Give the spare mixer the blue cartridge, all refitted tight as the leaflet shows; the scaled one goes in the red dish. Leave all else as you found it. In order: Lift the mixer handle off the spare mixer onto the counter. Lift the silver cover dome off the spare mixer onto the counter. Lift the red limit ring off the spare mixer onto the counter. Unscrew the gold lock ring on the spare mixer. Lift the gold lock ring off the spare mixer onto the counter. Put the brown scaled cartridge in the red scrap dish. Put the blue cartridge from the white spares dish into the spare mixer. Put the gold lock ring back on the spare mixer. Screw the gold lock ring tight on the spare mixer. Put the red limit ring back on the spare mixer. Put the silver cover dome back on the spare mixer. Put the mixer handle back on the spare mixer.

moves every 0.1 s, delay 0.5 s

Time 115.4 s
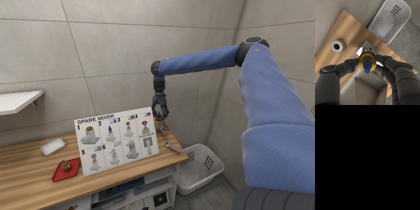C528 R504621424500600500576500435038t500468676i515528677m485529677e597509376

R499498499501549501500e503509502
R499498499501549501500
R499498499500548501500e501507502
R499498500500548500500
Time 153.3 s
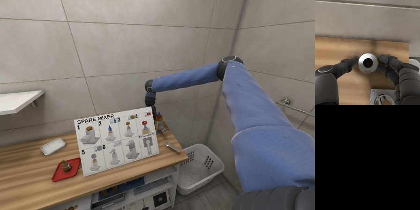C528 R480646447489594533594500533060t500459677i515541678m485542678e586526386

Rt500509498i500494499m500494499
Rt500510497i500492498m500492498
R500496499
R500493499t500510498i500492498m500491498
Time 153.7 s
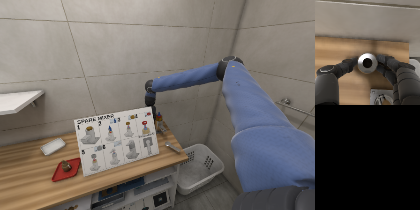C528 R480646447489594533594500533051t500462677i515535678m485535678e586526386

R499488498
R500483498e501492498
R503471495
R507459491
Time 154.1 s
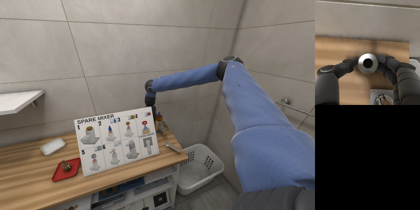C528 R480646447489594533594500533049t500464676i515534678m485535678e586526386

R512454486
R515453483
R517454480e521482486
R518456479e522483485
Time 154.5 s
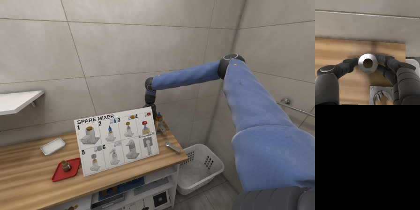C528 R481639446488594533594500533049t500464676i515534678m485535678e588522384

R520457477e523486484
R522459475e526488483
R524462473499501499500
R525469473
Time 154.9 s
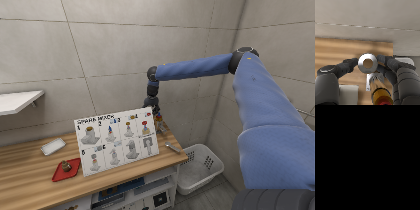C528 R486622441488594533594500534049t500464676i515534678m485535678e594517380

R521489477
R514509483
R507518491
R501516497
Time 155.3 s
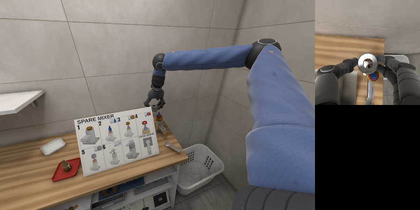C528 R496602430488594533594500533049t500464676i515534678m485535678e609508371

R499515499e501508503
R499516498e502507502
R500513498e502507502
R501509498e503507501
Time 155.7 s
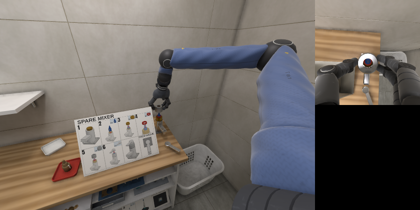C528 R503603423489594533594500533049t500464676i515534678m485535678e615511368

R500505499
R499502499
hold
hold
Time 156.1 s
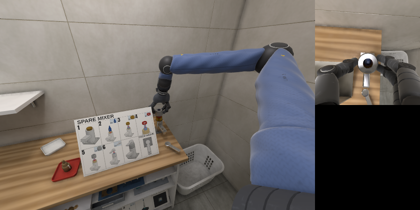C528 R503610423489594532594500533049t500464676i515534678m485535678e615513369

R500499498
hold
hold
hold
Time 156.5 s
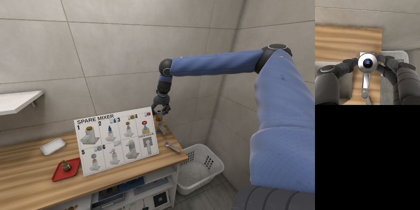C528 R503612423489594532594500533049t500464676i515534678m485535678e615514370

R499499499
R499500499
R500502499
R500503499
R500503499
R499504499
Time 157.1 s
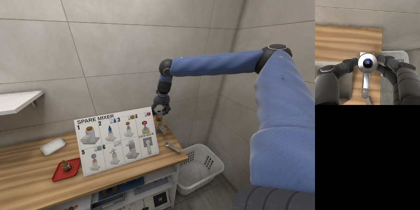C528 R503613423489594532594500533049t500464676i515534678m485535678e615514370

R499507499
R500509498
R500509498
R500507499
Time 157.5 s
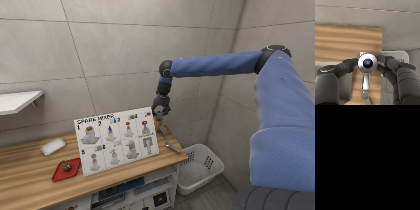C528 R503614423489594532594500533049t500464676i515534678m485535678e615515370

R500504499
hold
R499499498
hold
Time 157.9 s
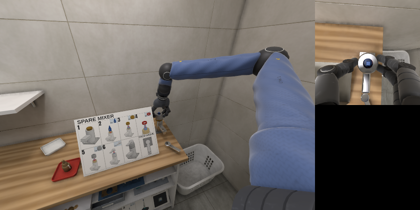C528 R503619423489594532594500533049t500464676i515534678m485535678e615517371

hold
hold
Rt500505499i500496499m500495499
R500497499t500501500i500499500m500500501
Rt500498500i500502500m500502500
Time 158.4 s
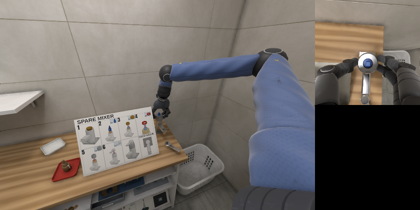C528 R503620423489594532594500533049t500464676i515534678m485535678e615518371

R499495499t500497500i500503500m500503500
R499491498t500496500i500504500m500504500
R500485498t500493500i500508500m500508500e503495497
R500478498e503493496
R500471498t500501500i500501500m500499499e503491495
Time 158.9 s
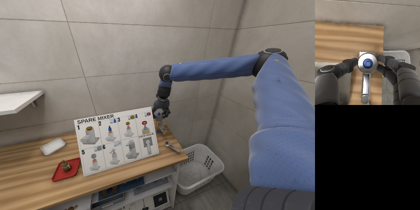C528 R503620423489594532594500533051t500462677i515535678m485536679e615518371

R500462498500499500500i500497500e504488493
R500452496500497500500i500497500m500496500e505484490
R503447491500496499500e507485489
R505450484499494499500e510486487
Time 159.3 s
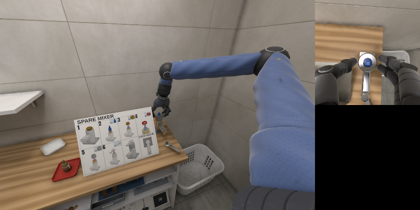C528 R503614423489594532594500533064t500456677i515542678m485542678e615515370

R509466472499493499500
R514487461499491499500e525505485
R516512458499490499500e527513486
R515529461499490499500e528519488
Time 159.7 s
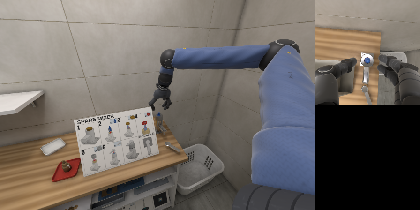C528 R504596421487594532593500536058t500459677i515540678m485539678e618508366

R512540464498489499500
R510543467498489499500
R510545470499490499500
R510545472499491500500e521531493
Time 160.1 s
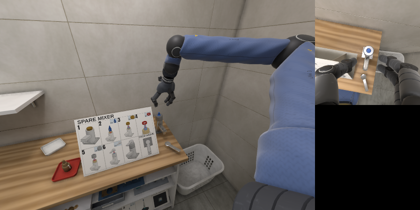C528 R509589408484594530588500548058t500459677i515540678m485539678e627508360

R510546473499492500500e520530493
R508545475499493500500e516529495
R506542480499495500500e512526497
R505536486499497500500e510522497
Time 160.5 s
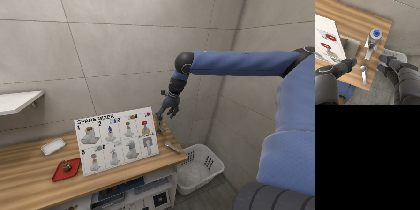C528 R514608393481595526579499561058t500459677i515540678m485539678e635519357

R502524493500498500500
R501514497500499500500
R499506498
R499503498
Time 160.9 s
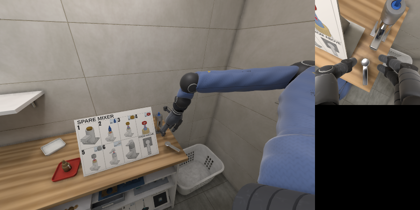C528 R517628383479595523573500569058t500459677i515540678m485539678e640530356

hold
hold
R500498499
hold
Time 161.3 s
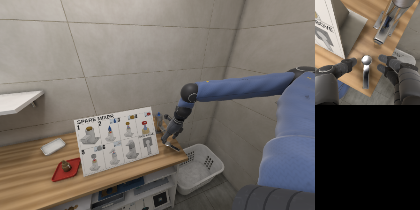C528 R518636382479595522571500570058t500459677i515540678m485539678e641533357

R500500499
R499505499
R498511499e502516502
R497517499
R498521499t500504500i500496500m500496500
R498517499t500505500i500495500
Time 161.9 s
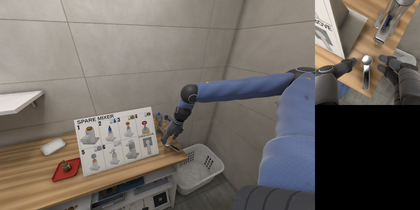C528 R518636382478595522571500570058t500459677i515540678m485539678e641533357

R499511498t500501500i500500501m500499500
R500505498t500504499i500497500m500496499
R500502498t500501500i500498500m500498500
Rt500506499i500495499m500496499
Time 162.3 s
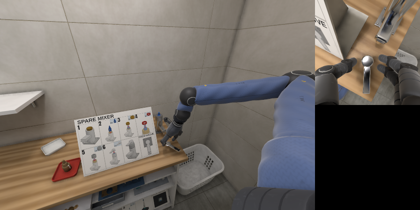C528 R518643382479595522571500570058t500459677i515540678m485539678e640538359

R499500499t500510498i500492498m500492499
Rt500511497i500492498m500491498
Rt500513497i500489498m500488498
Rt500511497i500491498m500489498
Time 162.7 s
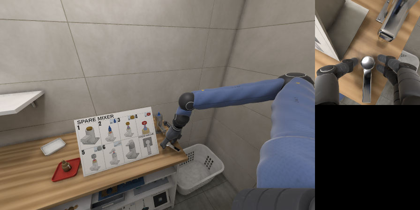C528 R518648382479595522571500570050t500463676i515536678m485535678e639540360

Rt500511497i500491498m500488498
R499497498t500511497
R499495498t500512497
R499491499t500510498i500494499m500491498
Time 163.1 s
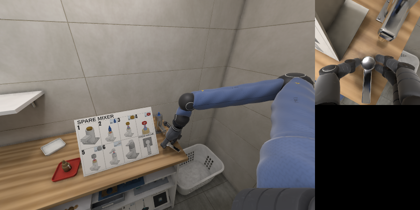C528 R518648382479595522571500570035t500472674i515529676m485530677e639540360

R500487499t500507498i500496499m500492498
R500476499500501500500
R499461500500502500500t500508498i500495499
R498450501500503500500t500510497i500493499m500490498
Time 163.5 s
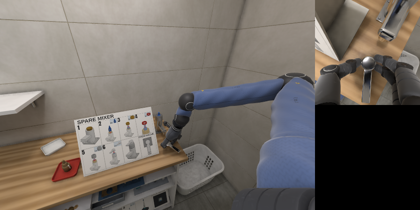C528 R517648382479595522571500570033t500473675i515527676m485529677e639540360

R497446503500505500500t500512496i500492498m500489497
R496445507500507500500t500513496e495479498
R495445511500508499500t500514496i500491498m500488497e492473500
R493447515500509499500
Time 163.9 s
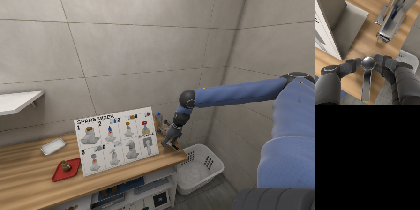C528 R517640382478595522572500569034t500472675i515527677m485529678e641537358

R491449519500510499500
R489452525500511499500e482472506
R487457531500511500500e479463502
R486466537500510500500e477455498
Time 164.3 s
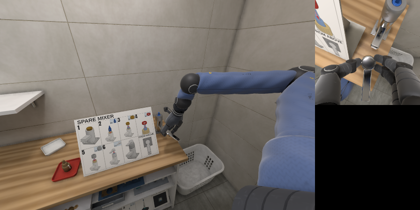C528 R516617385480595524577500563033t500473675i515527677m485529678e639528357

R484476543500510500500e473463503
R483490546501509500500e472481511
R483508545501508500500e473497517
R488522536501506500500e479506516
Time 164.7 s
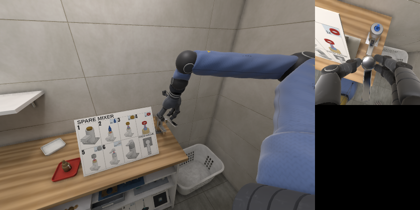C528 R513597395484595526586500551033t500473676i515527677m485529678e630514359

R492530522502504500500
R496528509502502500500
R498520501
R499512498
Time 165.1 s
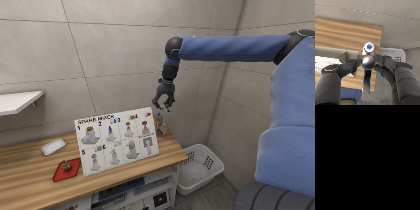C528 R507590412487595527592501540033t500473676i515527677m485529678e621503361

R500506498
R500503498
hold
hold
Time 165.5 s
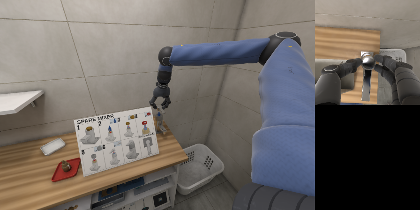C528 R503601423490595528594500533033t500473676i515527677m485529678e613505367

hold
R498499499499497500500t500521492i500485495m500481494
R497500500498495499500t500524490i500482494m500479493
R498500500498496499500t500525490i500481494m500478493
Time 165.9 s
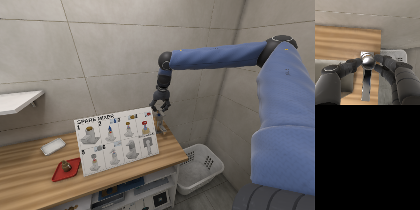C528 R503605423490595529594500533033t500473676i515527677m485529678e614507368

R499500499m500478493
R500501498
R500502498
R499503498
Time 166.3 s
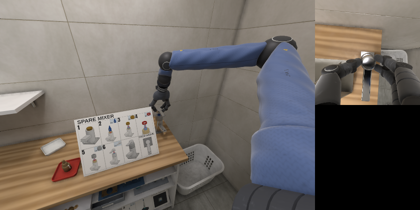C528 R503605423489595528593500536032t500473676i515526677m485528678e614507368

R499505499
R499508499e500504502
R500511498e500505502
R500511498e501506502
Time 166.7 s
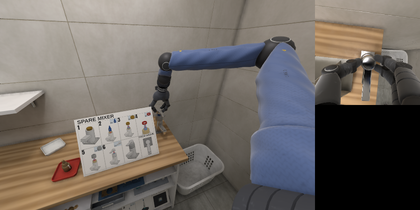C528 R503607423489596526592500538031t500473676i515526677m485528678e613508368

R500511498
R500512498
R500512499
hold
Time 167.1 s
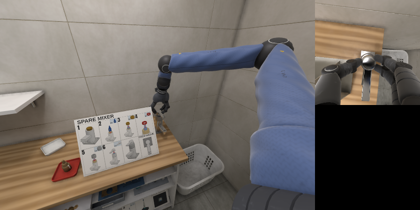C528 R503610423489596526592500538031t500473676i515526677m485528678e613509369

hold
R500506499
R500501499
R499498499
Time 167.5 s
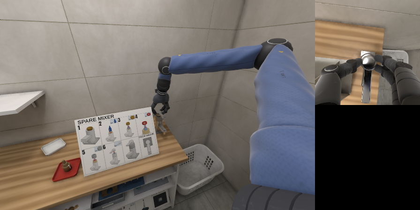C528 R502611424489596527592500538031t500474675i515526677m485528677e612509370

R499495499
hold
hold
R499497498
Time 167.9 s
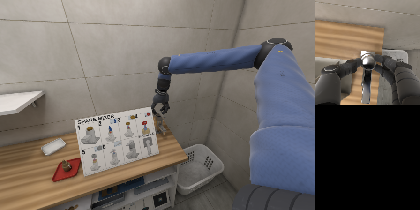C528 R503611424489596526592500538031t500474675i515526677m485528677e612509370

R499499499t500519493i500486495m500483495
Rt500506498i500495499m500494499
Rt500499500i500501500m500501500
Rt500498500i500502500m500502500
Rt500497500i500503500m500503500
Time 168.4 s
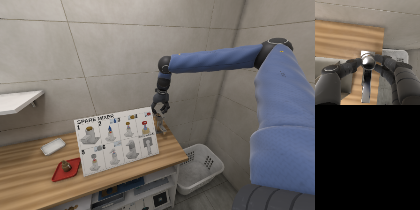C528 R503611423489596526593500538031t500474675i515526677m485528678e613509369

Rt500496500i500504500m500504500
Rt500491500i500509500m500508500
Rt500492501
Ri500505500m500504500
hold
R500498498t500495500i500504500m500503500
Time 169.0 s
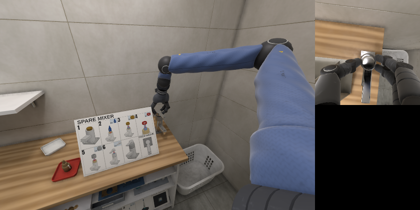C528 R502611423489596526592500538038t500470676i515529678m485532678e613509369

R500491498t500493500i500506500m500505500
R500483498i500506500
R501474499
R503468500e503489493
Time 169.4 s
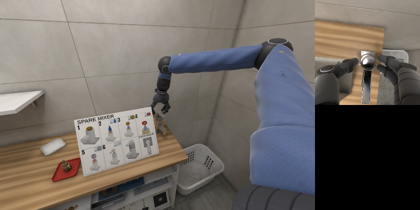C528 R502611423489596526592500538053t500462677i515537678m485538678e613509369

R507460498e507486489
R512455495e511488487
R517454491e515491486
R519457489e516491485
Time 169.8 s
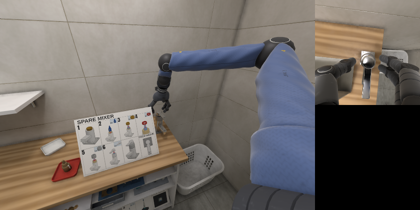C528 R503606423489596526592500538064t500456677i515542678m485542678e613508368

R516465490e512487484
R511475492e507484485
R505486495e503489491
R501494497
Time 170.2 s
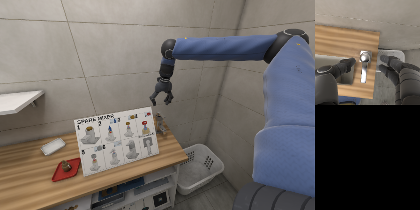C528 R508587422489596527592500538065t500455677i515543678m485543678e618501362

R500499499
hold
hold
hold
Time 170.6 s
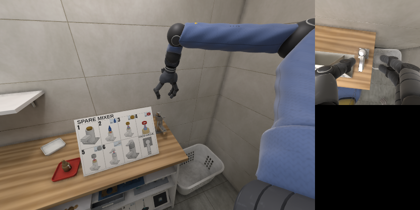C528 R513576419488596527592500538065t500455677i515543678m485543678e622496357

hold
hold
hold
hold
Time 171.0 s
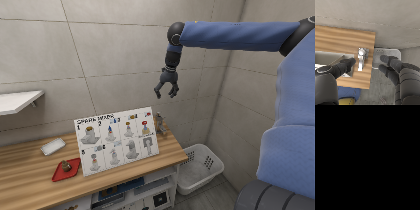C528 R513576419489596526592500538065t500455677i515543678m485543678e622495356

hold
hold
hold
hold
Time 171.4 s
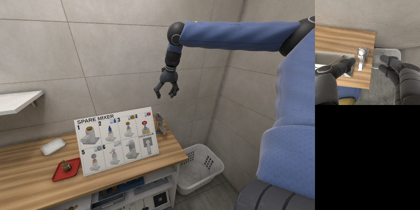C528 R513576419489596526592500538065t500455677i515543678m485543678e622495356

hold
hold
hold
hold
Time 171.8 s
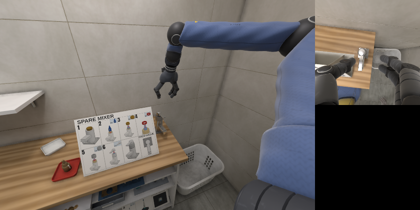C528 R513576419489596526592500538065t500455677i515543678m485543678e622495356

done
